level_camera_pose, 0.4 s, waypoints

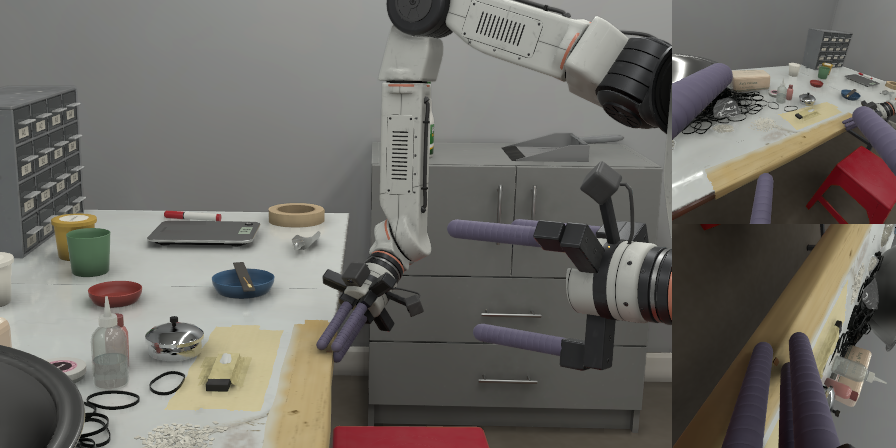R -3 536 1387, -49 54 -69, 42 -54 -73, 19. L 147 247 861, -77 7 64, 58 -34 74, 116. Camera 544, 0 24 97, 100 0 0
R499634597451554431542446427019 L537562465423507564558466574116

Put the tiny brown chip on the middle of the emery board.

R500635597451554432542446427019
